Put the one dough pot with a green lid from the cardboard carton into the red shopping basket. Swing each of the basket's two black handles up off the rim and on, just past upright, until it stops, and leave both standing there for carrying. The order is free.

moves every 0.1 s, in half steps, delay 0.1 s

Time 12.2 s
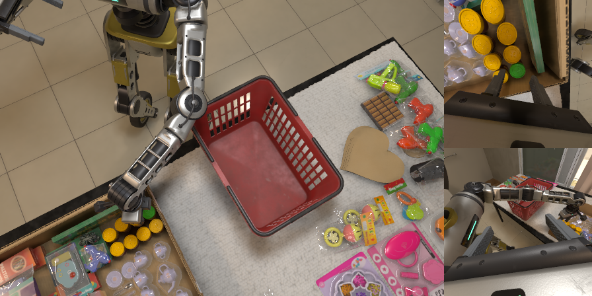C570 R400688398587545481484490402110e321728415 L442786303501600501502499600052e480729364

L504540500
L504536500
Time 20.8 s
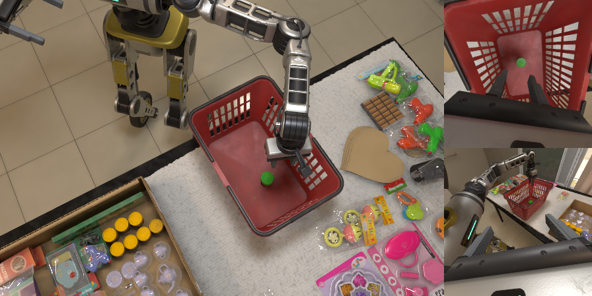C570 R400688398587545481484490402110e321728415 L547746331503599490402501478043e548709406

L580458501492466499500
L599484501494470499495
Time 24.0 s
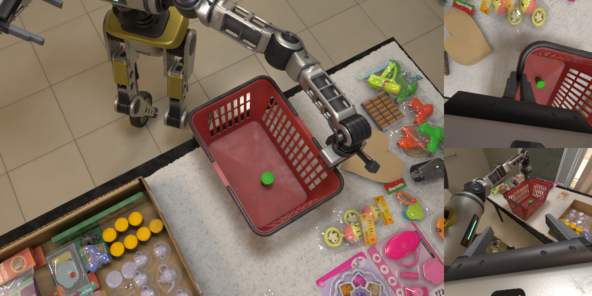C570 R400688398587545481484490402110e321728415 L581755331504600492414500449009e543712397

L502488500487500491500
L502476500479500486500
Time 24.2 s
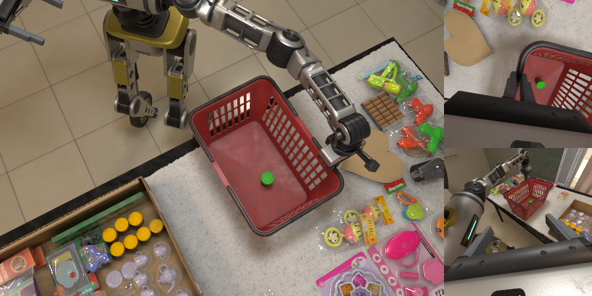C570 R400688398587545481484490402110e321728415 L581755331506599489414500449010e544712399

L500470502472500484500
L496466504470500483500
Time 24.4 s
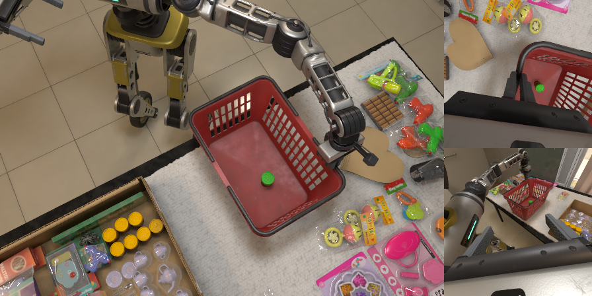C570 R400688398587545481484490402110e321728415 L581752331512597481414500449009e548710406

L495466507468500483500e522446584
L493464511468502483500
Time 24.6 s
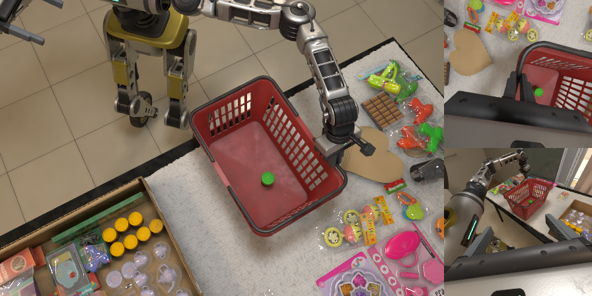C570 R400688398587545481484490402110e321728415 L581748331520592467414501449009e552701419

L491464513469502485500
L489464517470500485500
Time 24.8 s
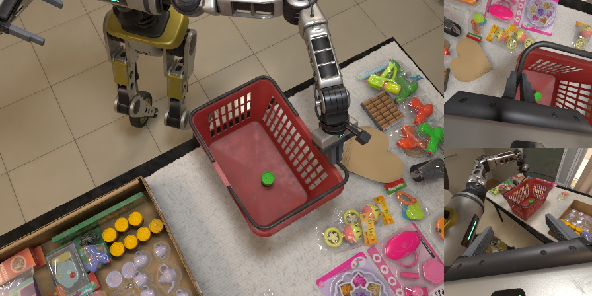C570 R400688398587545481484490402110e321728415 L580744333526586456414500449010e553696428

L486462521470500483500
L481460530470500483500
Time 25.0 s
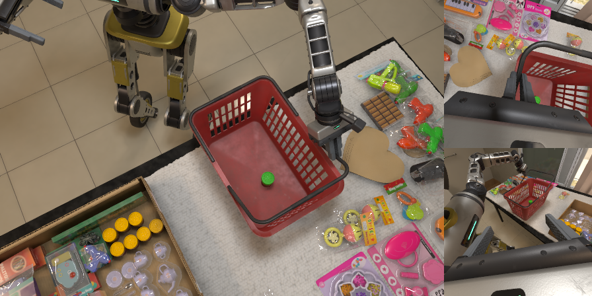C570 R400688398587545481484490402110e321728415 L580742334530581449414500449010e553694431

L477458536470502485500
L474462545475502486500e487482575
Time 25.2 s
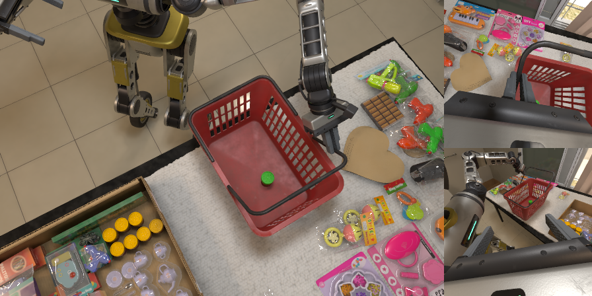C570 R400688398587545481484490402110e321728415 L578737337536572440414500449010e552689439

L470468551479500488509
L465476555483500489500
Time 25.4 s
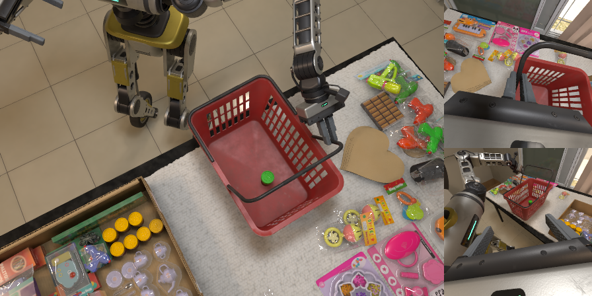C570 R400688398587545481484490402110e321728415 L575733342539564434414500449010e550687448

L465484555485502491500
L470494545490502495500
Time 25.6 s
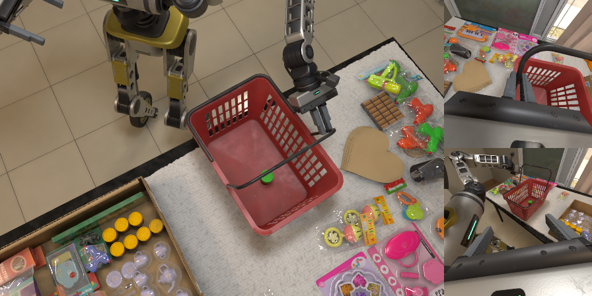C570 R400688398587545481484490402110e321728415 L570730350542556429414500449010e547687460

L477502534
L482504524498500498500
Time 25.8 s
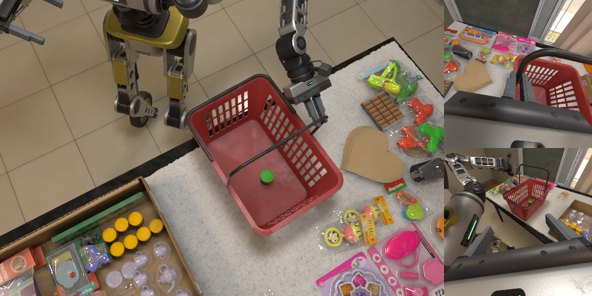C570 R400688398587545481484490402110e321728415 L569730353543554428414500449010e546687463

L486506517
L491506509
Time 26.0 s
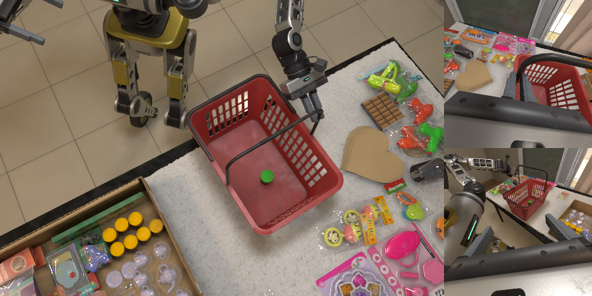C570 R400688398587545481484490402110e321728415 L567730356544553427414500449010e545688466

hold
hold
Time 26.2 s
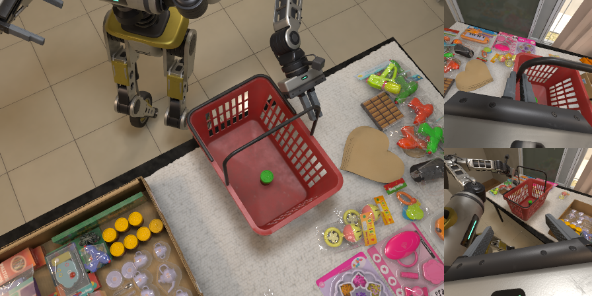C570 R400688398587545481484490402110e321728415 L566731357544553427414500449010e544688468

L498502500496502498505
L496504504492502497500
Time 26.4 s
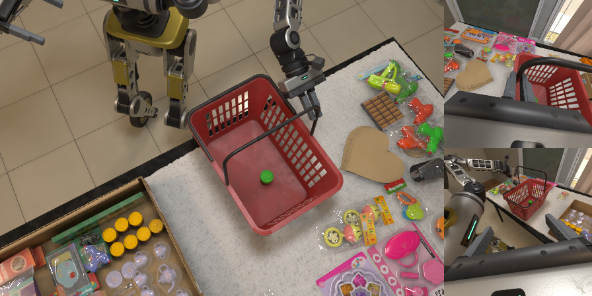C570 R400688398587545481484490402110e321728415 L566731357544551426414500449010e544689468

L494504505494500497500
L496502502496500498520
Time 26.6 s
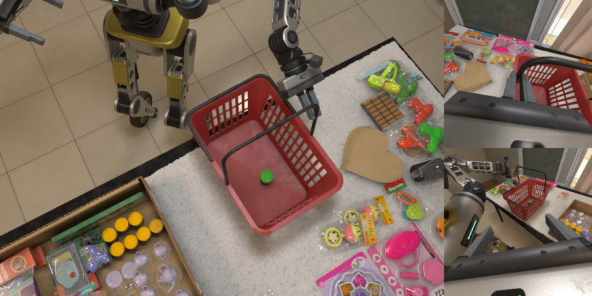C570 R400688398587545481484490402110e321728415 L566731357544549425414500449010e544691469

hold
hold
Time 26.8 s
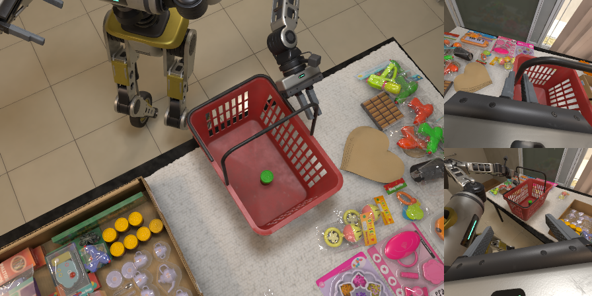C570 R400688398587545481484490402110e321728415 L565731358545547424414500449030e544693471

hold
L500500502
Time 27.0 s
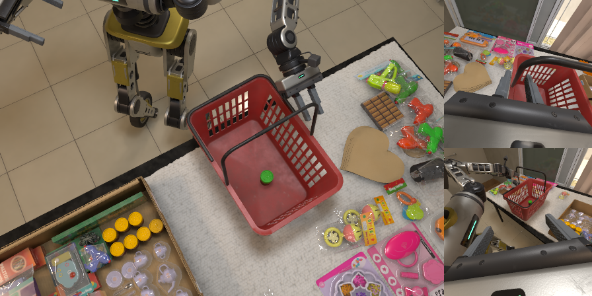C570 R400688398587545481484490402110e321728415 L565731358545547424414500449030e544693470

L489492515502502498500
L474486528502506498500
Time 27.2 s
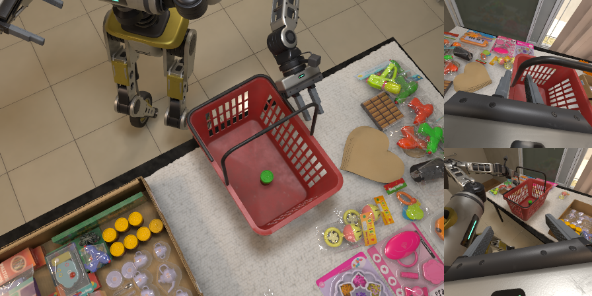C570 R400688398587545481484490402110e321728415 L565731358544548424414500449030e544693471

L460492526506518499500
L451502514510528499500
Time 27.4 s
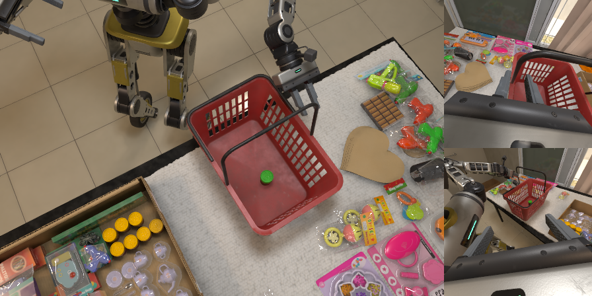C570 R400688398587545481484490402110e321728415 L560729362540549422411501455030e540689475

L448508507514534497500e483480516
L448510505514534497500e496524520
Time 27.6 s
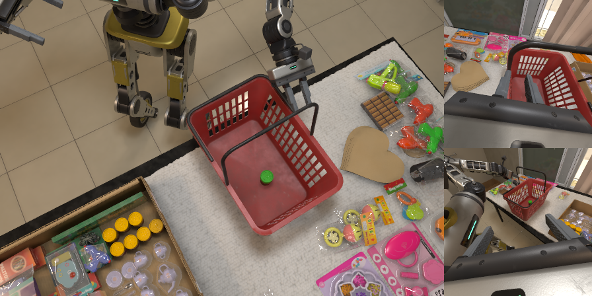C570 R400688398587545481484490402110e321728415 L555730363531552421406505466030e538686477

L446510505512536497500e501544516
L446514505512536497500e503538508
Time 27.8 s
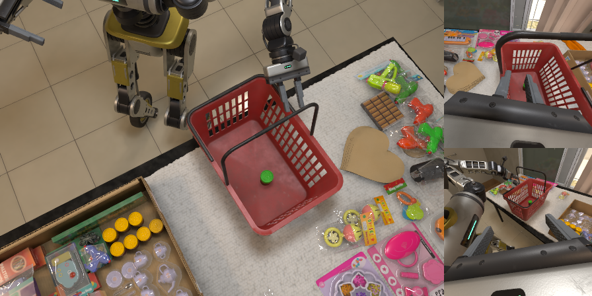C570 R400688398587545481484490402110e321728415 L550731363524555420403506475030e538688478

L448514505514536497500e504524504
L449512509514536497500e502512498
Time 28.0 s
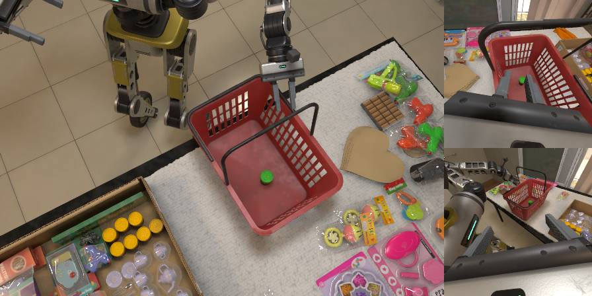C570 R400688398587545481484490402110e321728415 L545732363514558420401508488030e538693479

L451512512514536497500e500504502
L451512514514536497500e502508500
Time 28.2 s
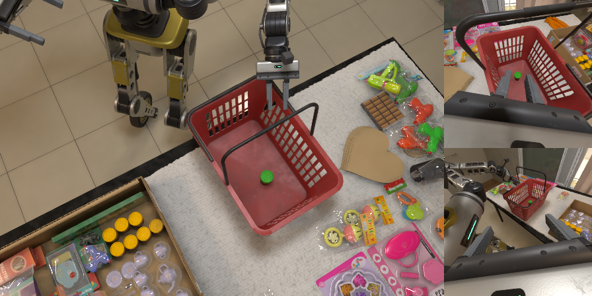C570 R400688398587545481484490402110e321728415 L538734365502563423401510505030e538694480

L453510516512536497500
L456512520512536497500
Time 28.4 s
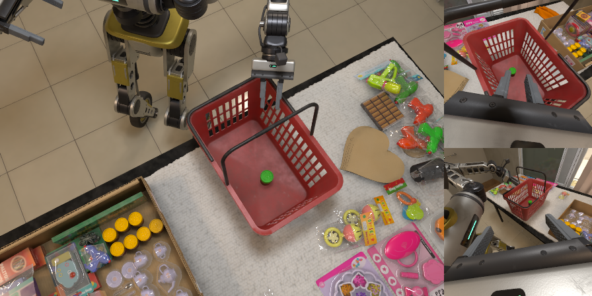C570 R400688398587545481484490402110e321728415 L534735366495566425402510515030e538695479

L458510526514536497500
L458510528514536497500
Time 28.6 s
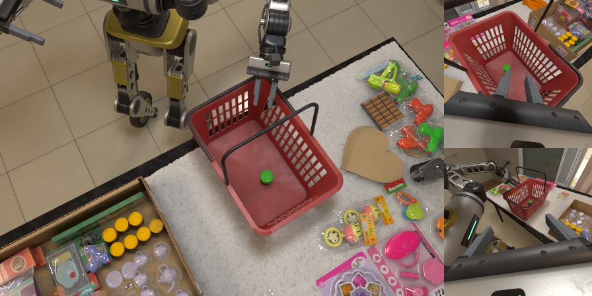C570 R400688398587545481484490402110e321728415 L528736369484570431406510532030e539697480

L459510530512536497500
L461510534514536497500
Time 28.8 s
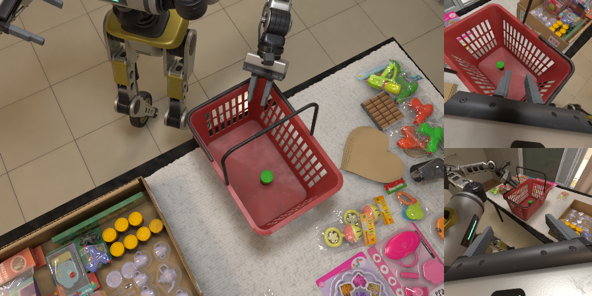C570 R400688398587545481484490402110e321728415 L524737372476574437411510545030e539699480

L463510537514536497500
L465510539514534497500
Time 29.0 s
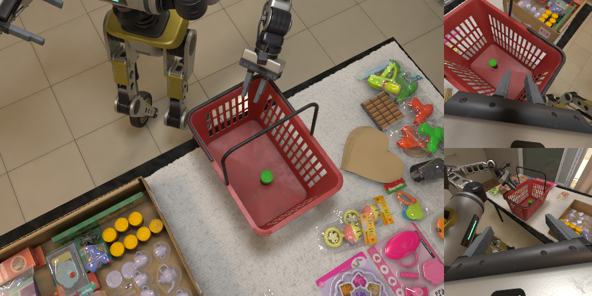C570 R400688398587545481484490402110e321728415 L520738376469577444418508557030e539700479

L466510541514534497500
L468508541514536497500
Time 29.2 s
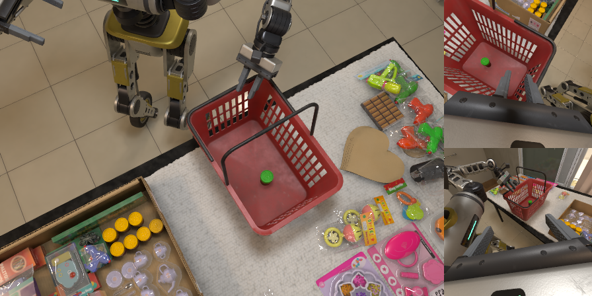C570 R400688398587545481484490402110e321728415 L517739380465579450424507564030e539700479

L468508541512536497500
L469508539512532497500
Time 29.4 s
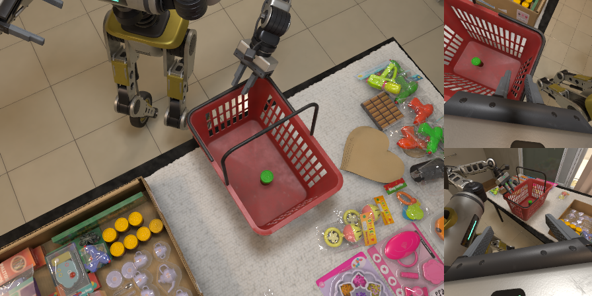C570 R400688398587545481484490402110e321728415 L513740385459582461436504576030e540700479

L477506532510526497500
L484504522508518499500e507508491
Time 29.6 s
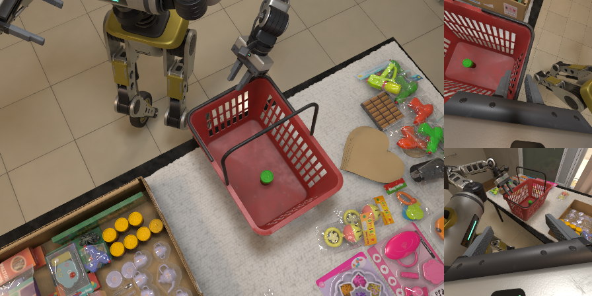C570 R400688398587545481484490402110e321728415 L510741389456584468444502583030e540700478

L491504511504510500500e505508491
Le502502496
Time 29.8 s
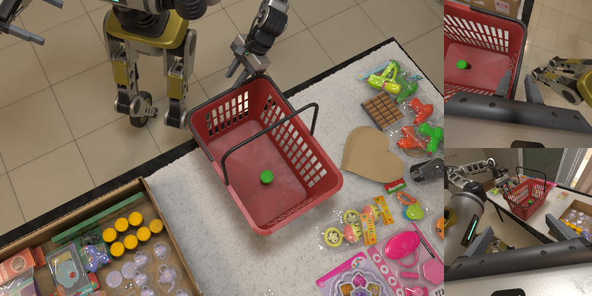C570 R400688398587545481484490402110e321728415 L509741390455585472447500585030e541701477

hold
hold
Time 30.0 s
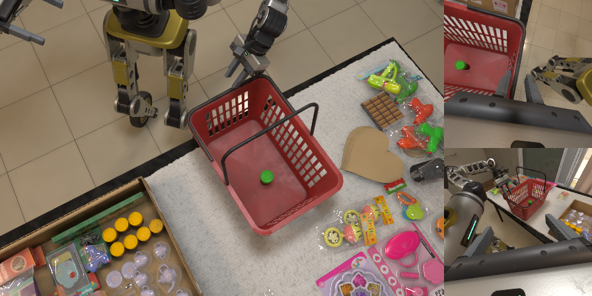C570 R400688398587545481484490402110e321728415 L509741390455585472448500585030e541701477

hold
L496522498500500500497
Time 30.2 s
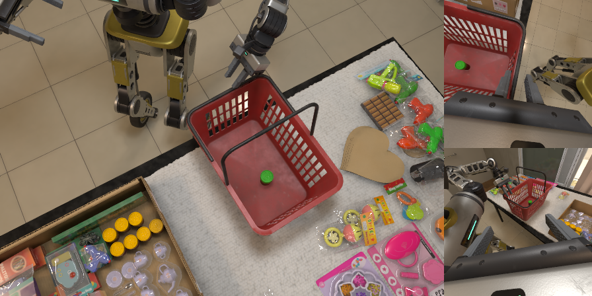C570 R400688398587545481484490402110e321728415 L509741390455585472447500585030e541701477

L490542495500500500494
L490550495
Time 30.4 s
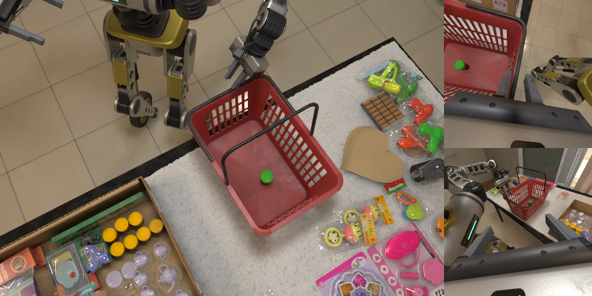C570 R400688398587545481484490402110e321728415 L508744390455585472447500585024e541701477

L493546495
L498532498
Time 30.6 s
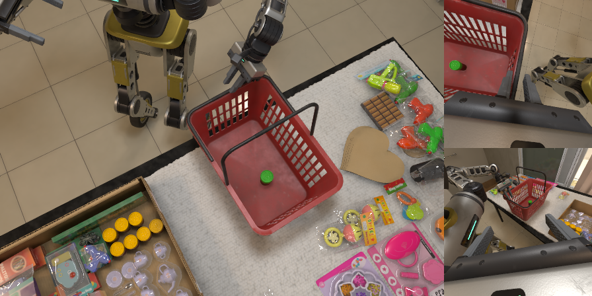C570 R400688398587545481484490402110e321728415 L507751389455585472447500585024e542701476

L500518500500500500489
L500510500
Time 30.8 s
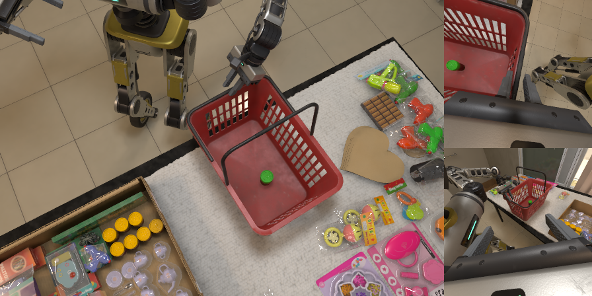C570 R400688398587545481484490402110e321728415 L507753389455585472447500585013e542701476

L500508500
L500508500
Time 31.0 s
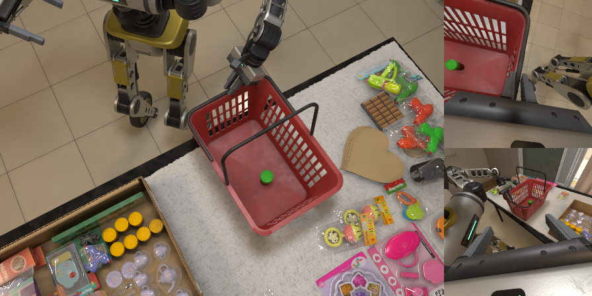C570 R400688398587545481484490402110e321728415 L507754389455585472447500585013e542701476

L500506500
L500506500500500500497
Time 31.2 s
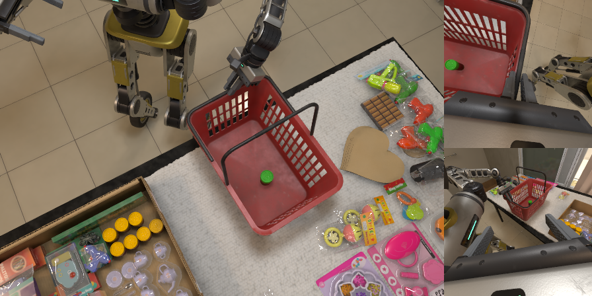C570 R400688398587545481484490402110e321728415 L507754389455585472447500585013e542701476

hold
hold
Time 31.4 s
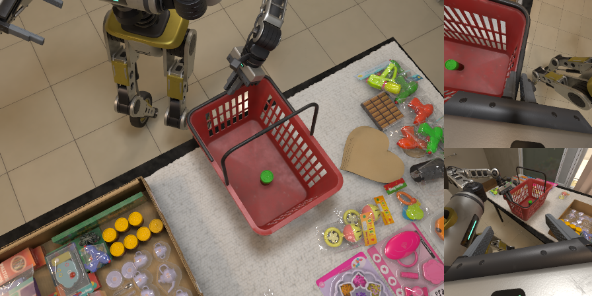C570 R400688398587545481484490402110e321728415 L507754389455584472447500585011e542701476

hold
L498488502
L498468502
